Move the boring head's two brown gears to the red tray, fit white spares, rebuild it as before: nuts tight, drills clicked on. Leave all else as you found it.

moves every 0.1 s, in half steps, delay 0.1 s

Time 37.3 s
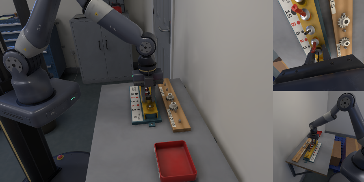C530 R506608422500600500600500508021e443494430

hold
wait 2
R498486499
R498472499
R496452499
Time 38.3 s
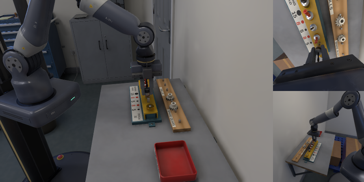C530 R503599419500600500600500508020e436488429

R426532454
R423540451
R423544451
R434554460
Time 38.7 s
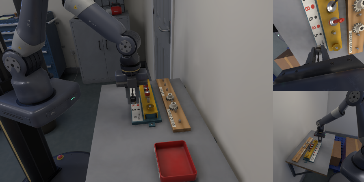C530 R488606409500600500600500508020e431486424

R451562469
R472554482
R487540494
R496526499
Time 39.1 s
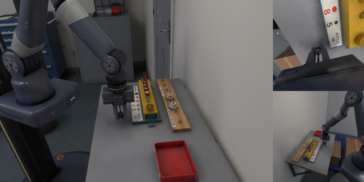C530 R479618404500600500600500508020e435490419

R498516499
R500508500
hold
hold
